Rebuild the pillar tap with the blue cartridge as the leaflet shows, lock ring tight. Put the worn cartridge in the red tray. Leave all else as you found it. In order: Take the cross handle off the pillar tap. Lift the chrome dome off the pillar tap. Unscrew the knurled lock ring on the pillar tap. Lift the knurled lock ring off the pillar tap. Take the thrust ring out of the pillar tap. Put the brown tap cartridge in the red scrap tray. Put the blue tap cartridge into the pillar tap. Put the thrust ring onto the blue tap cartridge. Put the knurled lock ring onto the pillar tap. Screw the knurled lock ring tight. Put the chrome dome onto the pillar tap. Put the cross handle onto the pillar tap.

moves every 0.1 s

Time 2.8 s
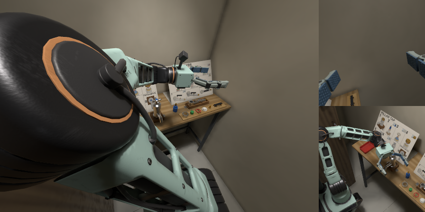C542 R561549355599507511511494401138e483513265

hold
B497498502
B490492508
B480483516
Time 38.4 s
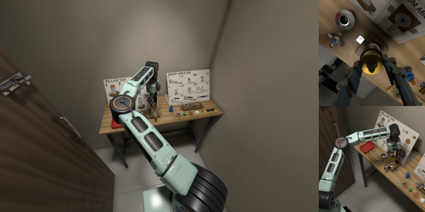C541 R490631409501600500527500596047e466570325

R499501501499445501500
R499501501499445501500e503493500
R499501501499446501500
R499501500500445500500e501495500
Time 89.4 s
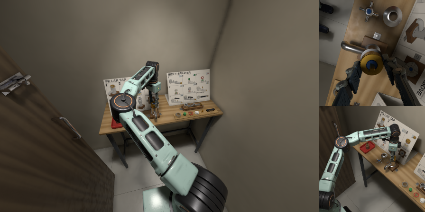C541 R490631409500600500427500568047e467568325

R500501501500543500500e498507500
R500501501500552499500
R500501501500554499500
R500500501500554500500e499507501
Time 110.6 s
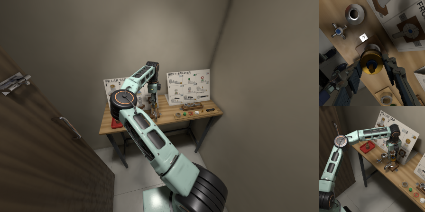C541 R490631409500600500520500598047e468563324

R499500500500554500500e497509502
R499500501499554500500
R500500501499555500500
R500500500500555500500
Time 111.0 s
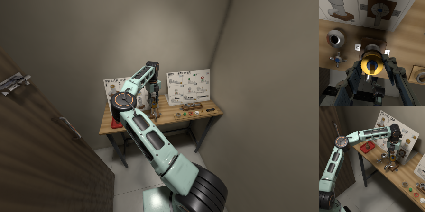C542 R490631410500600500584501554048e467566325

R501500499500556499500e497508500
R500500499500544499500
R500500499500522500500
hold
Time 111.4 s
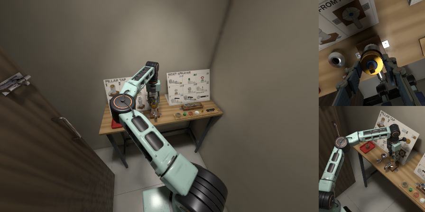C542 R490631410500600500600500507048e466569325

hold
hold
R500500500500504500500
R500500500500519500500
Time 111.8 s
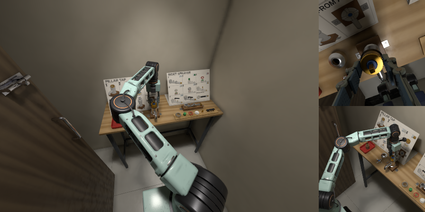C542 R490631410500600500600500502048e466569325

R500500500500536500500
R500500500499543500500e500506501
R499500500499546500500
R499500500500544500500
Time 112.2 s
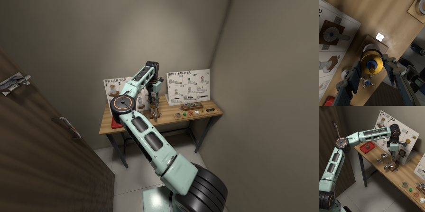C542 R490631410500600500582500442048e466570325

R499500500500542500500
R499500500500527500500
hold
R500500501500503500500
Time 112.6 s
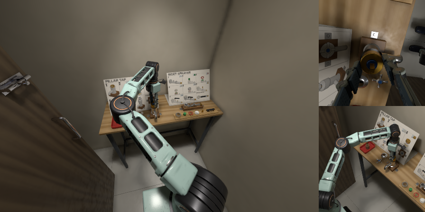C541 R490631409500600500561500421047e466571325

hold
R500500501500502500517
hold
hold
hold
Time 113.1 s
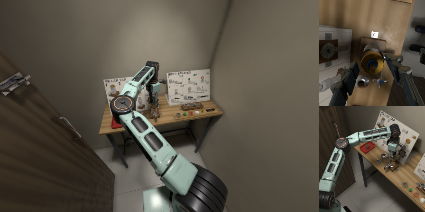C542 R490631410500600500560500420064e466571325

R500500500500497500500
R500500500500477500500e499502499
R500500500500456500500
R500500500500447500500
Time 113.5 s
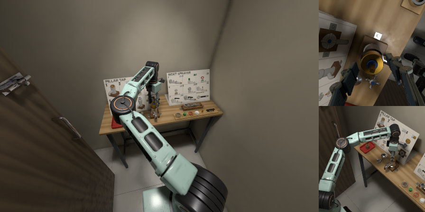C542 R490631410500600500583500444064e466571325

R500498500501448500500
R500488500505467500500e493492489
R498477499509487500500e487490482
R494472497514495501500
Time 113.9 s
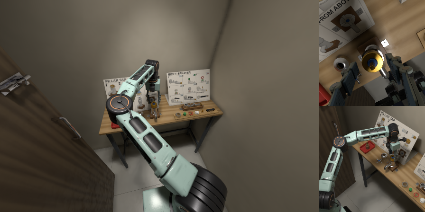C542 R490626409500600507600501492064e464567321

R490475496517495501503
R486483494518495500503
R483491493518495500500
R481498491518495501500e474507455
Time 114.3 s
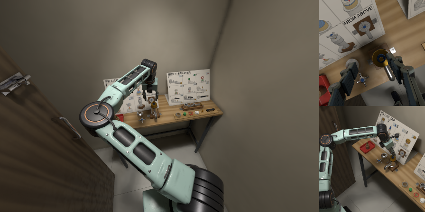C542 R484618407496594533600504501067e453563303

R480504489518494501500
R478508489518494501500
R477510489518495501504
R477512489518495500500e483527454
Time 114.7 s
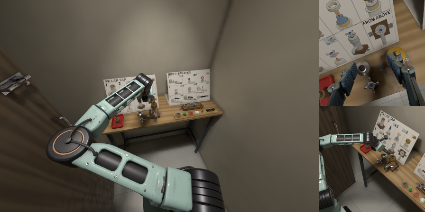C541 R475621402490581557599504511071e444568283

R476516489518495500500e486533456
R476524491518495501500e489543459
R478532494517495501500e493554466
R484541500512496501500
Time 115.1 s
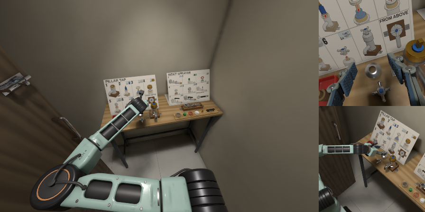C541 R465632398485563576598500519071e439588265

R490545505507498501503
R494541506
R497527505e503526503
R499515503e502515504
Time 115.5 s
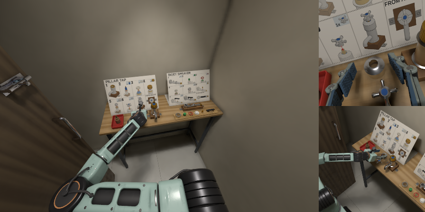C541 R462648400483558580598500521074e440604263

Re500503501
hold
hold
R499508505
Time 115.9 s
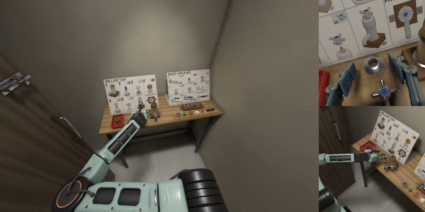C542 R461649401483558580598500521074e440604263

R498517509501499500500
R498520510
R498518508500500500500
R499513506
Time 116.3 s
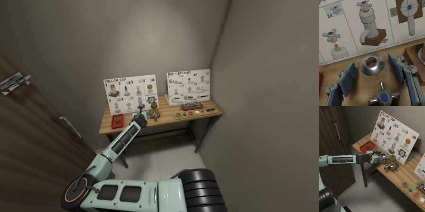C542 R461656405482558580598500522074e441610267

R500509503
R499504501
hold
R500500500
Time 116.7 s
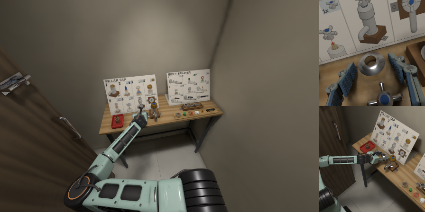C542 R460659406482558580598500522074e441611268

R500500500500500500460
R500500500500500500460
R500500500500500500460
R500500500500500500460
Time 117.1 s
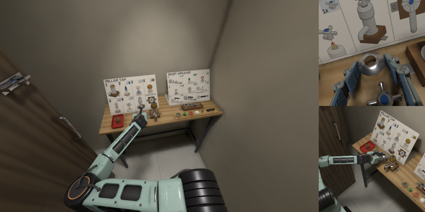C542 R460659406482558580598500522055e441611268

R500500500500500500460
R500500500500500500490
R500500500500500500490
R500500500500500500490
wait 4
R500489500
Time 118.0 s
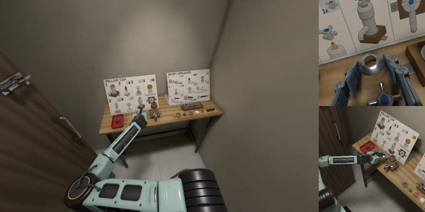C542 R460659406482558580598500522055e441611268

R500476500
R500464500e496477502
R500457500e496472501
R504452500
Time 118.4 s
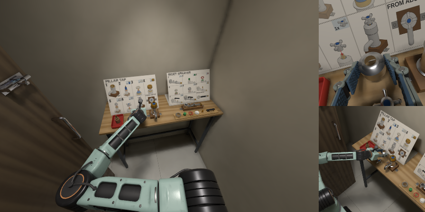C542 R460644405482558580598500522055e440602268

R509452501
R518458502
R528462502e501479514
R536470502e503485521
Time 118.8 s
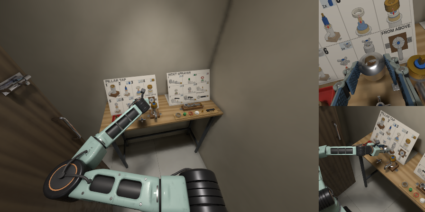C541 R468625406482558580598500522055e439588272

R542478502e505487527
R543482503e506487529
R541485503e507489529
R529494502
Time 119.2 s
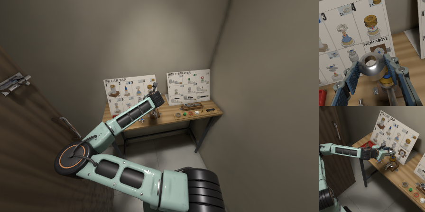C542 R487617407482558580598500522055e441582284

R516503501
R507505500
R502503500
hold
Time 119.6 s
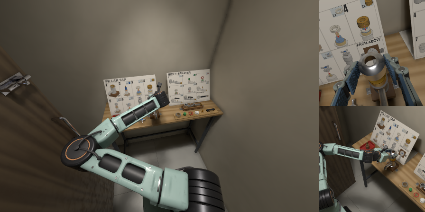C542 R491618407482558580598500522055e442582288

hold
R500500500
R500501500
R500508500
R500516500
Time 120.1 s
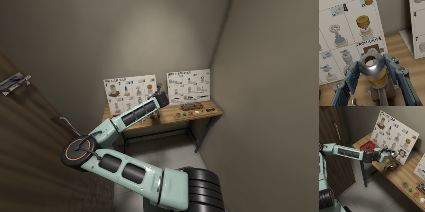C541 R491619407483558580598500522055e442583288

R500521500
R500522500
R500522500
R500520499
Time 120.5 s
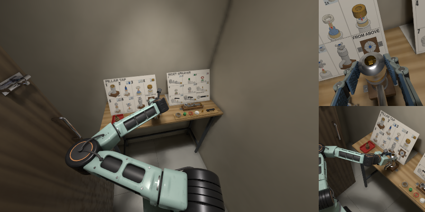C542 R491629407483558580598500521055e442589288

R500515499
R500509500e500510500
R500504500
hold
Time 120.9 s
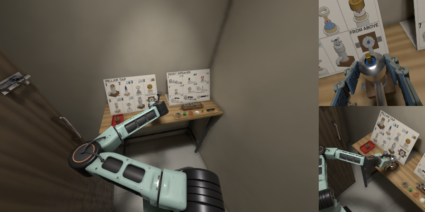C542 R491633407483558580598500521055e442592288

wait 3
R500501500
hold
hold
R500501500500500500519
hold
hold
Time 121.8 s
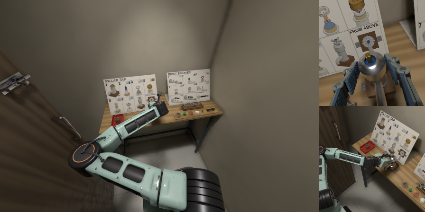C542 R491633407483558580598500521063e442592288

R500500500
hold
hold
R501497495
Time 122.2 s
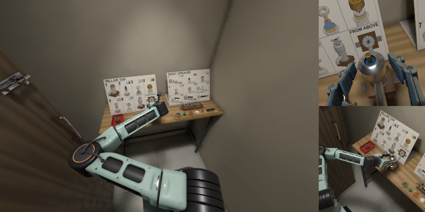C542 R491633407483558580598500521074e442592287

R503491486
R501487474
R496488463
R487498461e492500456
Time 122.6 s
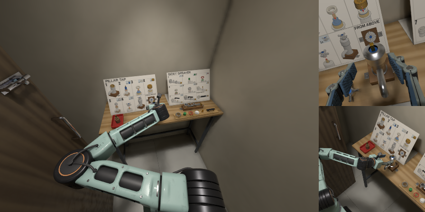C542 R490629394482557580598500521074e440589279

R477512467
R470524473499500500503
R467529477
R467531483e504520458
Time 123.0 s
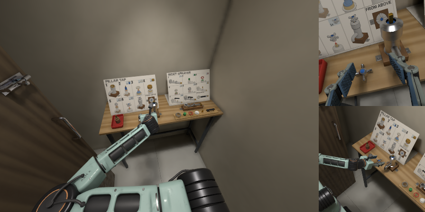C541 R477639383482558580598500521077e439594257

R468532490e505520467
R475529499
R485520508
R494511510
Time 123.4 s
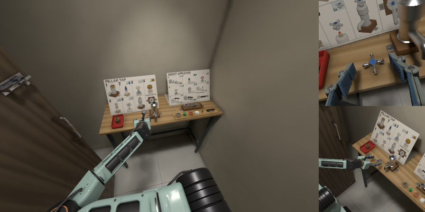C542 R468650383483558580598500521077e441601249

hold
R500500501
hold
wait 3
R500499500
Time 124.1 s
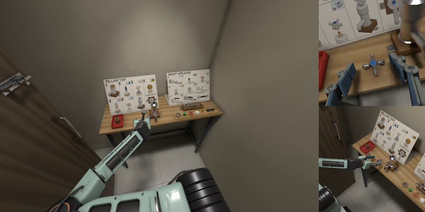C542 R468651384482558579598500522077e440602250

hold
hold
hold
R499506505
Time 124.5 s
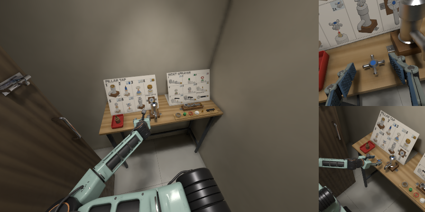C541 R468651384482558579598500522077e440601250

R498513509
R498516510
R499515508
R499511505
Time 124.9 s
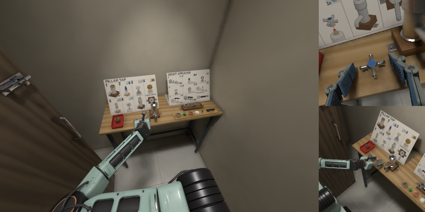C542 R467657388482558579598500522077e441606254

R499506503
R500503501
hold
R500500500
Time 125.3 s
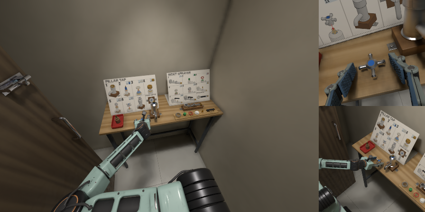C542 R467658389482558579598500522077e441607254

R500500500500499500460
R500500500500499500460
R500500500500500500460
R499500500500500500460
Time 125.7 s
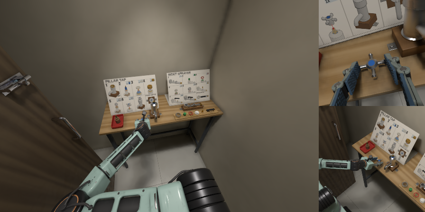C542 R467658389482558579598500522058e441607255

R500500500500500500490
R500500500500500500490
R500500500500500500490
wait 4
R500489500
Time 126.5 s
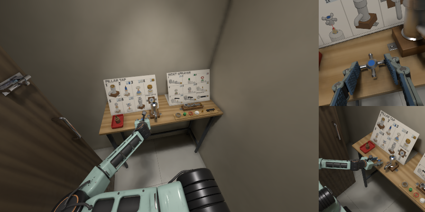C542 R467658389482558579597500522058e441607254

R500477500
R500465500e496474501
R501457501e496469500
R503452502e497463503
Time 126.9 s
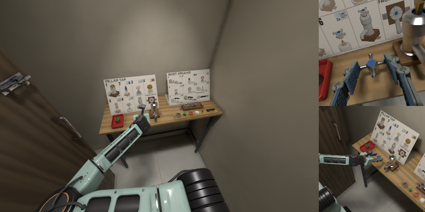C542 R467641389482558579598500522058e439596255

R506453505
R514457511
R522461517e501476529
R529470522
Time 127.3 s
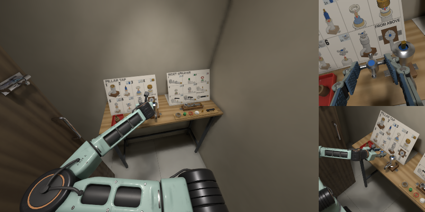C541 R475623394482559579597500522058e439582263

R533477524
R534481525
R533485524e510490544
R524495518e509498534
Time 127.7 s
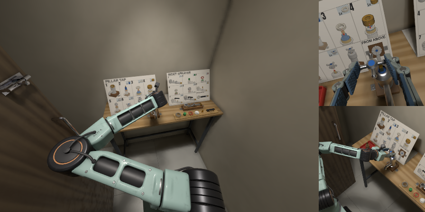C542 R489616405482559579597500522058e442575282

R513503510501500500500
R504504503
hold
hold
R500500500
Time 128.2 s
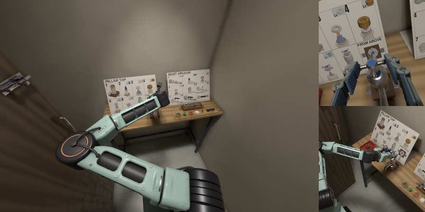C542 R491617406482558579597500522058e443576287

R500501500
R500508500500499500500
R501514500
R501514501
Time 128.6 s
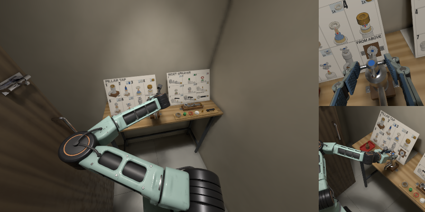C542 R491621407481558579597500523058e443578288

R500510500
R500505500499500500500
hold
hold
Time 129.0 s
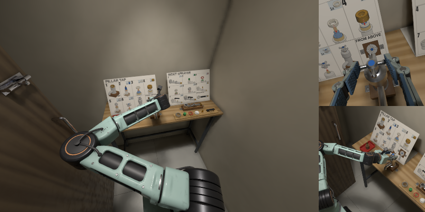C541 R491623407481558579597500523058e443579288

R500502500500500499519
hold
hold
hold
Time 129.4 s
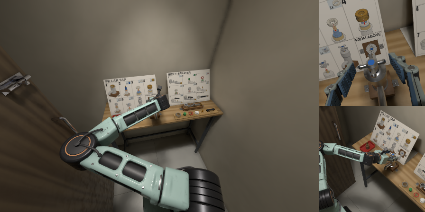C542 R491623407481558579597499524077e443579288

R500499499500500500511
R501493495500498501500
R502485489500496501527
R504477483500493500500e503486502
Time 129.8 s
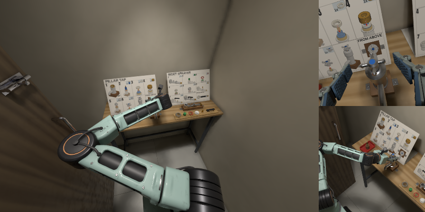C542 R492619403477558578596500528099e443577288

R504471479499491500536
R505469478499491500500
R504471479500492500520
R503478483500493500500
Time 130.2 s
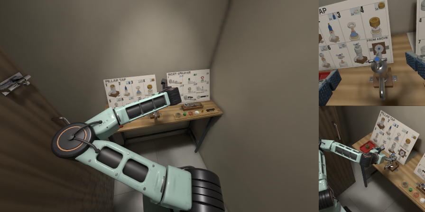C541 R494606394468558575592500539138e445567289

R502486489500495500500
R501493495
hold
hold
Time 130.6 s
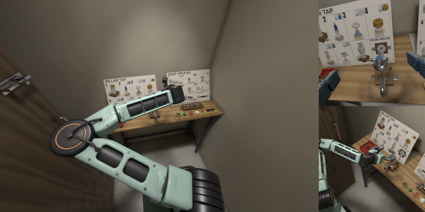C542 R494603392466558574591500542138e446564289

R500500501
hold
hold
hold
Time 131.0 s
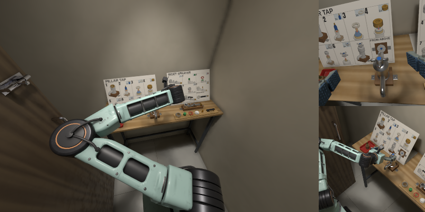C542 R494603392466558574591500542138e446564289

hold
hold
